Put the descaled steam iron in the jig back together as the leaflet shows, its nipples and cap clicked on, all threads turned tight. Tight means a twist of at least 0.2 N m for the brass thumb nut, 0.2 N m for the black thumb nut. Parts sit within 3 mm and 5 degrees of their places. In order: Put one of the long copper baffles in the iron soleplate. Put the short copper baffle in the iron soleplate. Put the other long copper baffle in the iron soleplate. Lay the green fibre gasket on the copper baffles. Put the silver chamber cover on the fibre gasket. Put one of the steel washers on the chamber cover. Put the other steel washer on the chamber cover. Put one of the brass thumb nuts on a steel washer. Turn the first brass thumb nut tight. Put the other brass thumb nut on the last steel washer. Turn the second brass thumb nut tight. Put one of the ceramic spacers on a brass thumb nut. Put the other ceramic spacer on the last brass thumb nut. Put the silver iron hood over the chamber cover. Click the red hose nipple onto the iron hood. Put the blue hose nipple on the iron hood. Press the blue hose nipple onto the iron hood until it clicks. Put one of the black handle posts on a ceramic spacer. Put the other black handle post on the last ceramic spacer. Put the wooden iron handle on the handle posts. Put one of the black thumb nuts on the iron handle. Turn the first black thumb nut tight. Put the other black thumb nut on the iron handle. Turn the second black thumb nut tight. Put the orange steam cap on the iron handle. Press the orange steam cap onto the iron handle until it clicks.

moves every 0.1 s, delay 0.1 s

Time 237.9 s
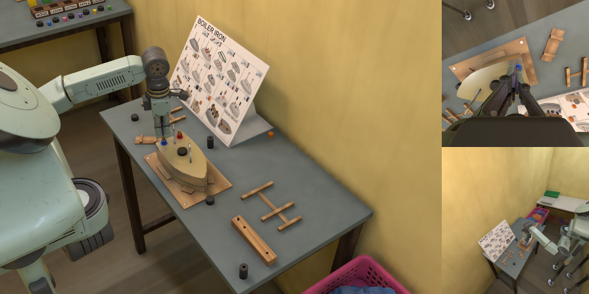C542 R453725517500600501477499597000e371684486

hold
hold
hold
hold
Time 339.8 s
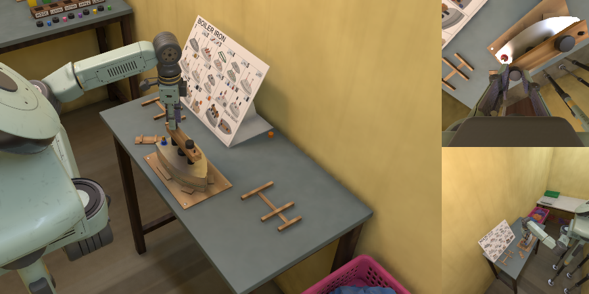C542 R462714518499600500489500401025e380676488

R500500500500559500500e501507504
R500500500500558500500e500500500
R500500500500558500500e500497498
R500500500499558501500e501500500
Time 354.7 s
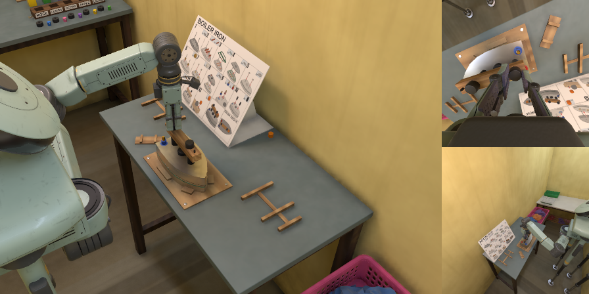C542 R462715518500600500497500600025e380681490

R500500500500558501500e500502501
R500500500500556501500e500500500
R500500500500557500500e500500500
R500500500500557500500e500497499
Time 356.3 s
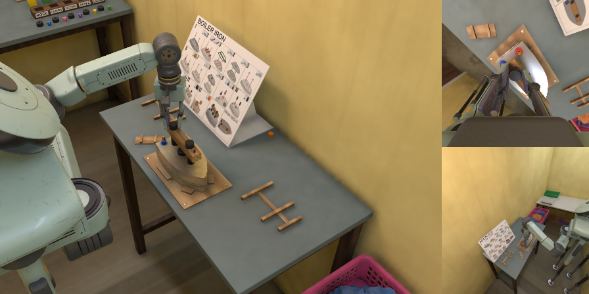C542 R462715518500600501598500483026e380681490

R500500501500512500500
hold
hold
R500500500500501500510
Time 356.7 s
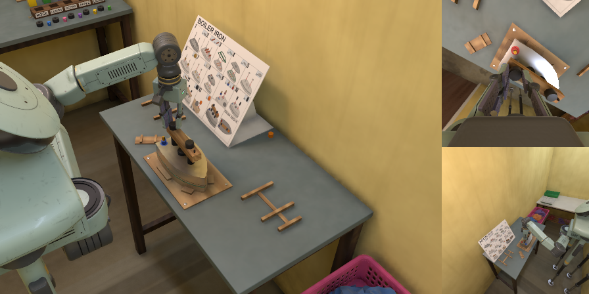C542 R462715518500600500591500459025e380680489

R500500500500501500507
hold
hold
hold
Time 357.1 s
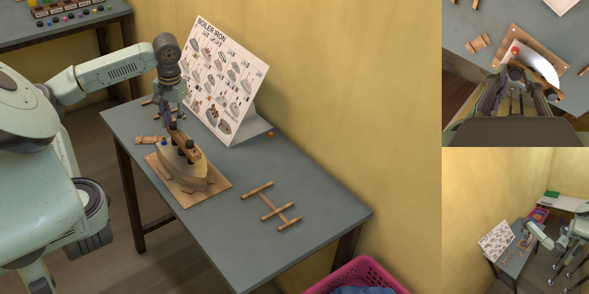C542 R462715518500600500591500458032e380680489

hold
R501491500
R503481498501499500503
R513475490502497500500
R525477481503495499500
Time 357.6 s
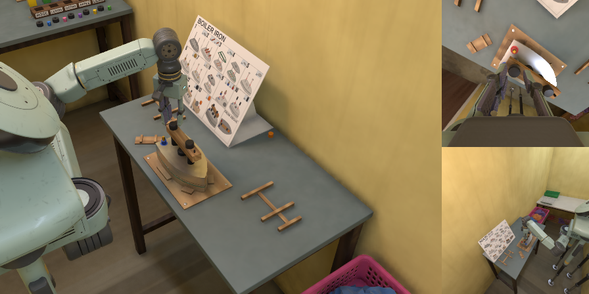C542 R463710518500600501591500459033e381678489

R541485474504493499500e528488506
R552494471504492498500e538494511
R559503473504492498500e544494511
R561509479505492498500
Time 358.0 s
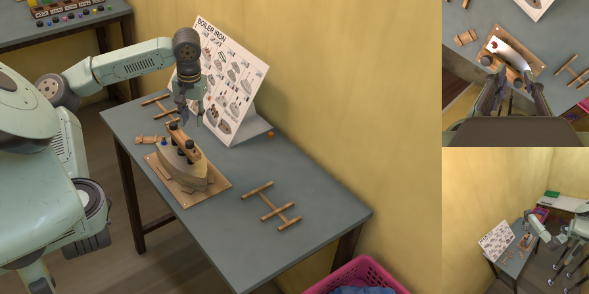C542 R480705507501600506595501468035e392673491

R562515488505492498500
R562520497505492498500
R559523509505492498500e553507507
R556525519506492498500e554520509
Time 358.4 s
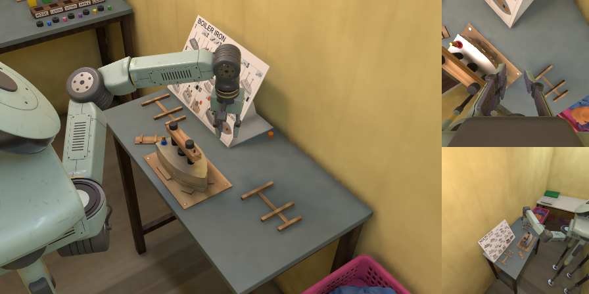C542 R505711503502599514598501480035e413670494

R552528529506491498500e551523507
R547530537506492499500
R539528544506492499500
R534529550506493499500
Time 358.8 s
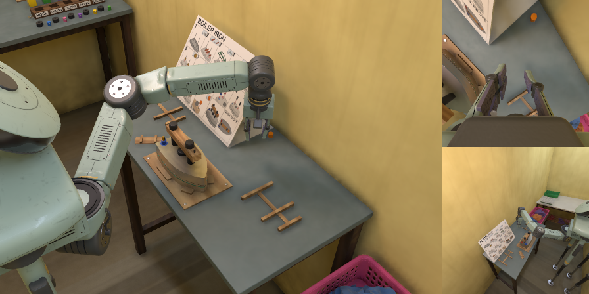C542 R526722514501598521600501491035e435677496

R528528554505493499500
R523527554505494499500
R517524550505494499500
R511522543505495499500
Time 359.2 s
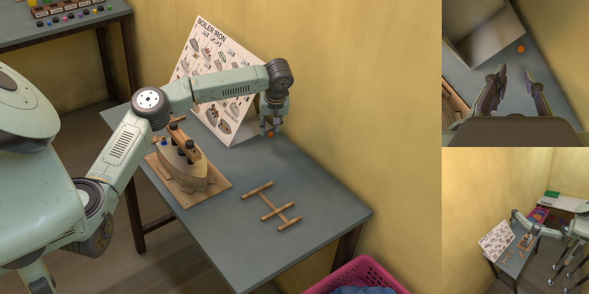C542 R538733535499596527600501501035e451685493

R505516531504496500500
R502512520503497500500
R500507511502498500500
hold
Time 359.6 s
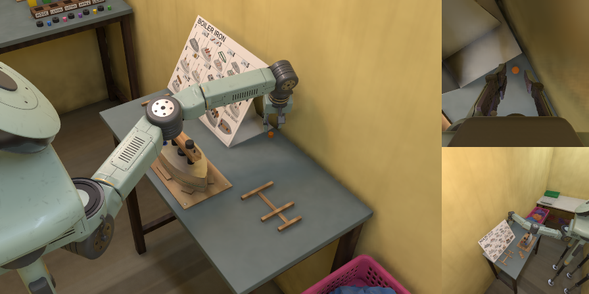C542 R541739545497595530600501507035e460690491

hold
hold
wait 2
R500500500
R500506500
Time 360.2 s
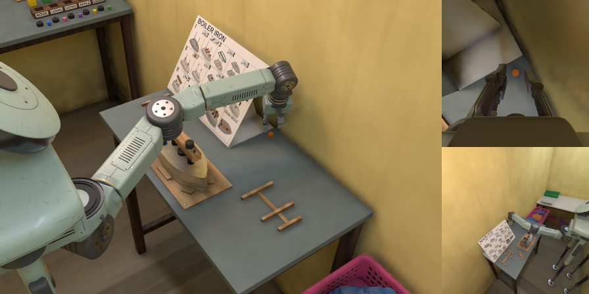C542 R540740546497595531600501507035e460691491

R501516500
R500523500
R500521500
R500514500
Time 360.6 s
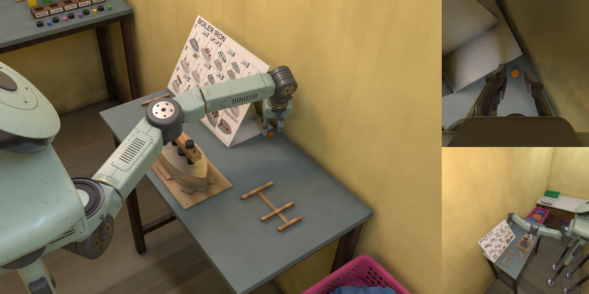C542 R540746546497595531600501508035e459694492

R500506500
hold
hold
hold
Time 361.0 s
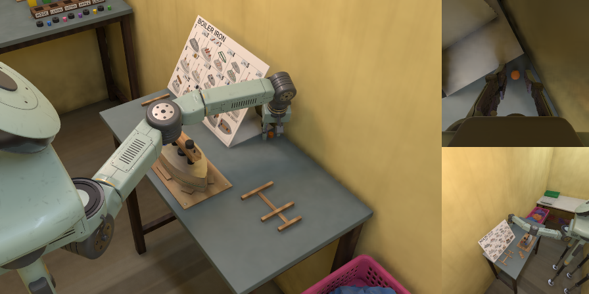C542 R540749546497595531600501507035e459695492

R500500500500500500475
hold
hold
hold
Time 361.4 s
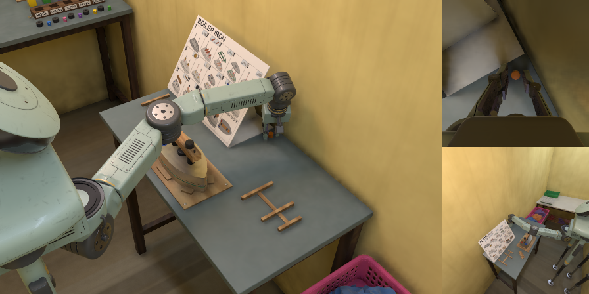C542 R540749546497595531600501507020e459695492

hold
hold
hold
hold
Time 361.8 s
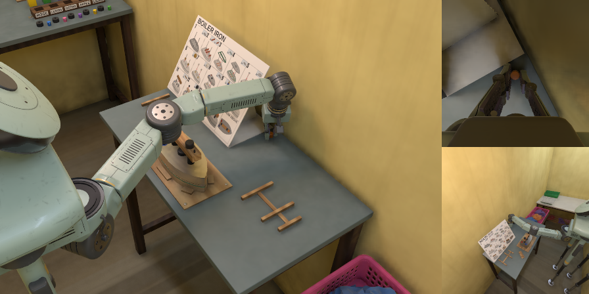C542 R540749546497595531600501507016e459695492

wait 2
R500492499500499500500
R499484496500497500500
R493478484500493500500
R485476472500489500500
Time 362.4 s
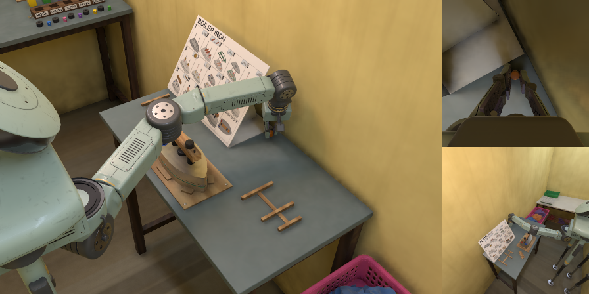C542 R540746546497595531600501509016e459693492

R476473460500485500500
R469471453500484500500
R464471451500484501500
R460472452499484501500
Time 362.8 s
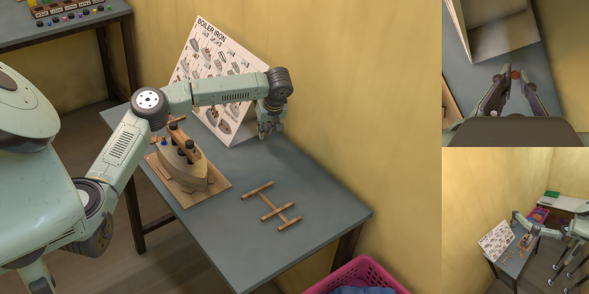C542 R532735531492595531596499527016e448684494

R457472453498484501500
R454472454498484500500
R452473458499484501500
R451474460499484501500
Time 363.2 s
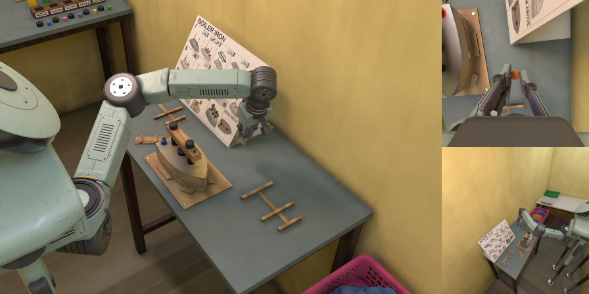C542 R514723512486595528588499547016e433674494

R448474462499484501500
R449475466499484501500
R452478472499484501500
R460482479498486501500e471498496
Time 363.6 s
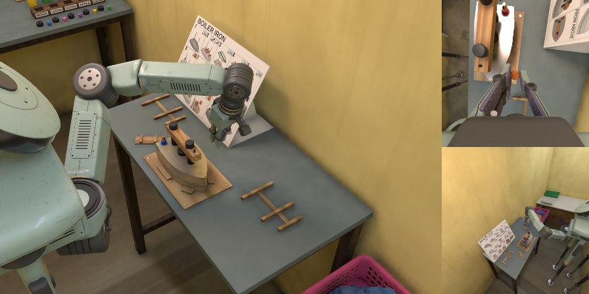C542 R491712495480595525574498567016e413663490

R470488486499488501500e481509503
R481493492499491501500e490508504
R491497496499494501500
hold
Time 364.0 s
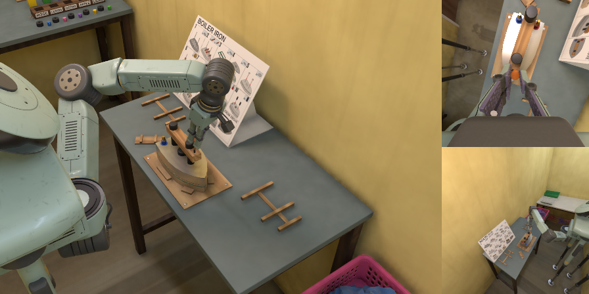C542 R481707490476595521564499577016e407665490

hold
hold
hold
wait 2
R499507501
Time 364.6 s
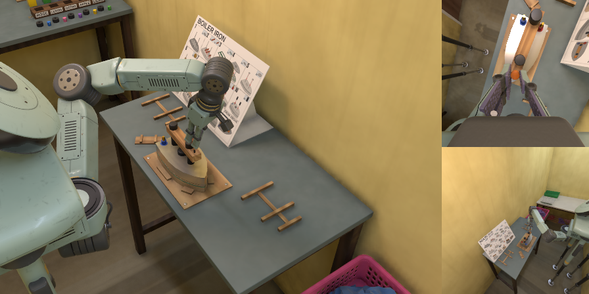C542 R480707490475595519562500579016e407665490

R498515501
R498517501
R500514500
R500511500
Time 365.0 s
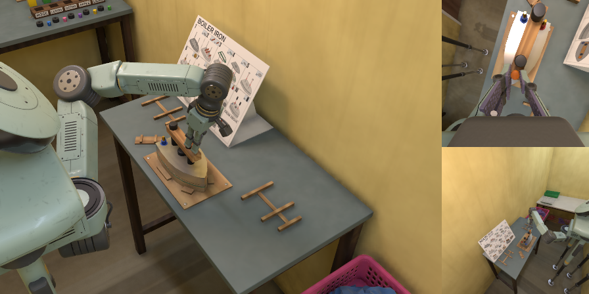C542 R479712490475595519562500579016e406667491

R500510499
R500506500
hold
hold
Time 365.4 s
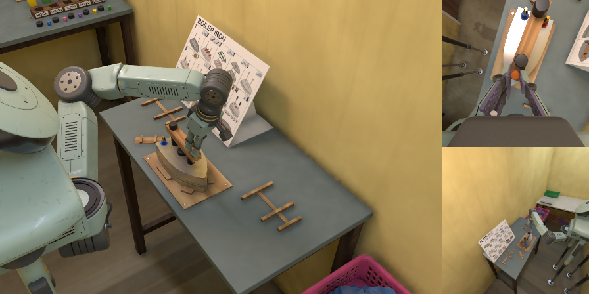C542 R479715490475595519562500579016e406668492

R500501500500500500510
R500501500500500500507
hold
hold
R500500500498500497500
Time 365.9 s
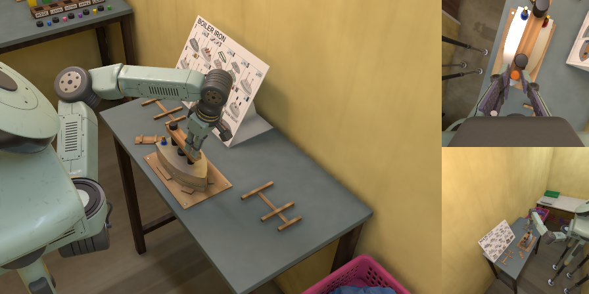C542 R480715490475595519562500579023e406668492

R500500501495500493500
R499501501492500490500
R498501501491500488500
R498501501491500488500
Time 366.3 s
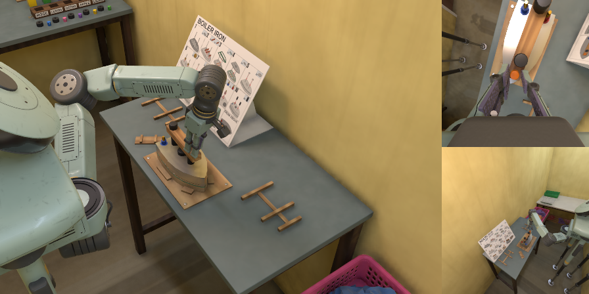C542 R479716490485598512562500579023e399674494

R499500501491500488500
R500500501493500491500
hold
hold
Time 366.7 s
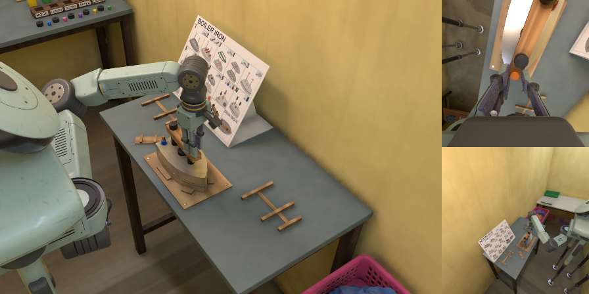C542 R479716491499600501562500579023e393680495

hold
R500500500500500500487
hold
hold
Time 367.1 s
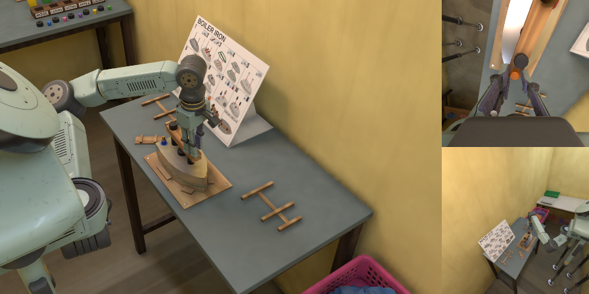C542 R479716491500600501562500579022e393681495

hold
hold
hold
hold
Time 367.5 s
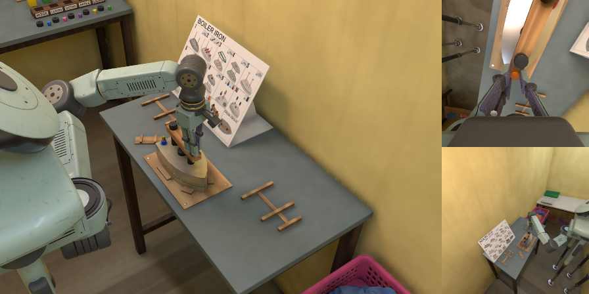C542 R479716491500600501562500579016e393681495

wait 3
R500503500
R500507500
R500510500
R500513500
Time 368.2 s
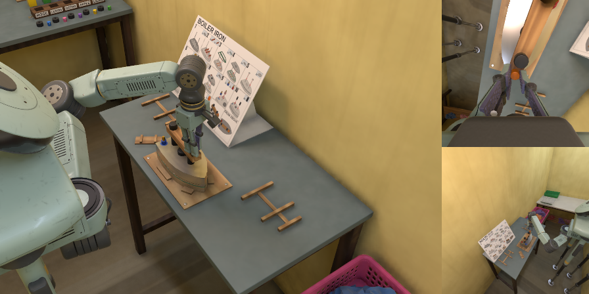C542 R479716491500600501562499579016e393681495

R500516500499500501490
R500517500
R500516500
hold
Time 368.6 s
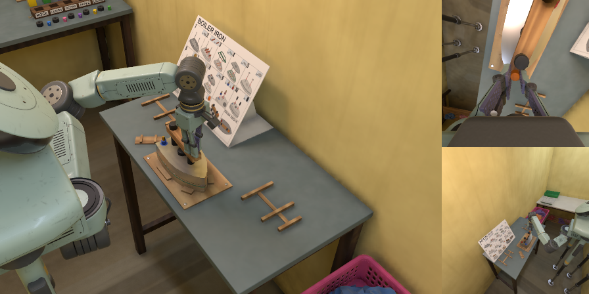C542 R479717491500600501562499579016e392681495

R500515500
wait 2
R500510500
R500505500
R500502500
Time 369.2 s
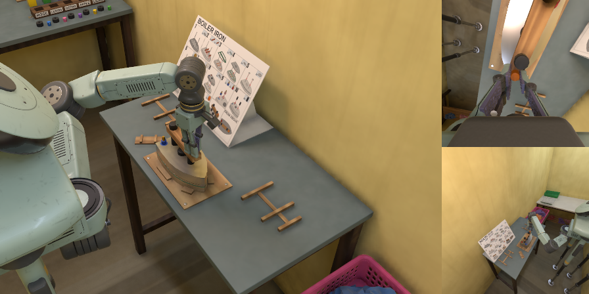C542 R479717491500600501562499579016e392681495

R500499500
hold
R500498500
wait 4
R500498500500500500510
R500498500500500500508
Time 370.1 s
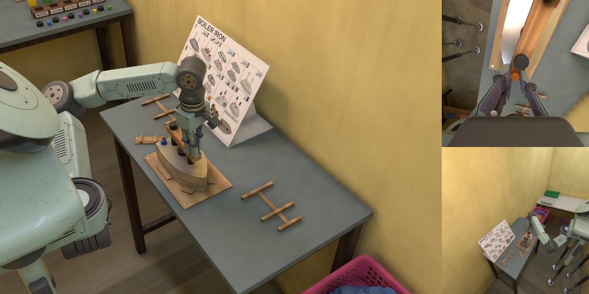C542 R479717491500600501562500579016e392681495

hold
hold
hold
hold
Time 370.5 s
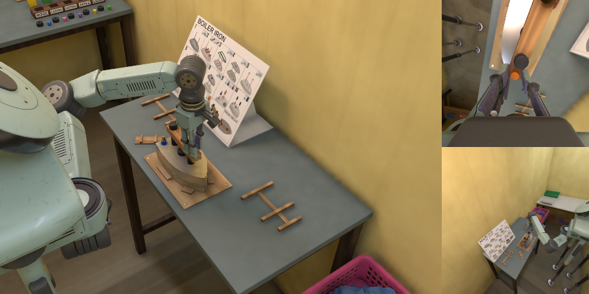C542 R479716491500600501562499579024e392681495

R500492499500500500527
R499482499
R496471494
R492464489
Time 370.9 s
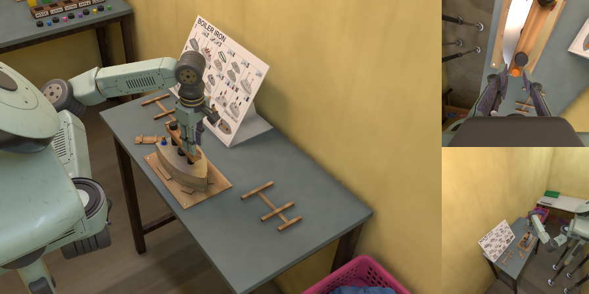C542 R478710490500600501562500579038e393678494

R490463487
R491467488
R494476492
R497483495
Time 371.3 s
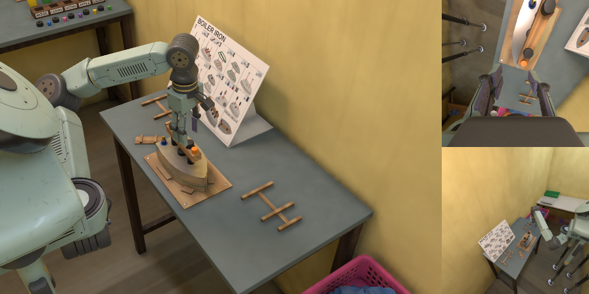C542 R475696485500600501562499579051e392671491

R499491498
hold
hold
hold
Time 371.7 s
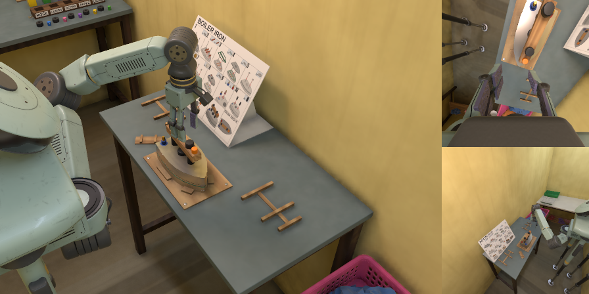C542 R474694485500600501562499579051e392670490

hold
hold
hold
hold
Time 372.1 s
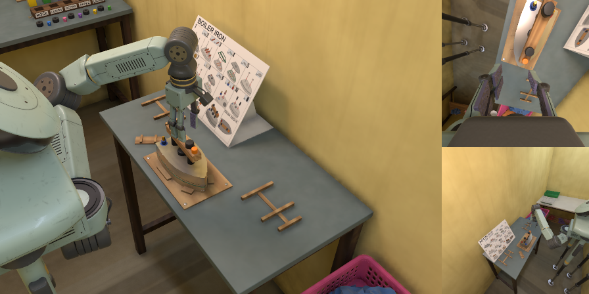C542 R474694485500600501562500579051e393670490

hold
hold
hold
hold
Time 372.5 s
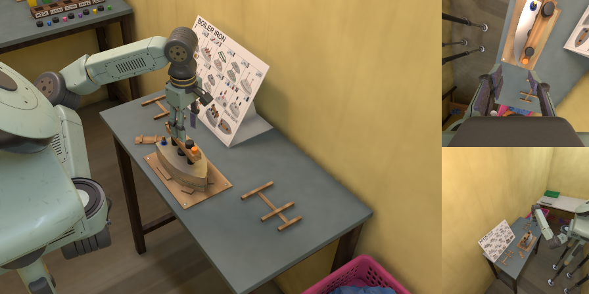C542 R474694485500600501562499579051e393670490

done
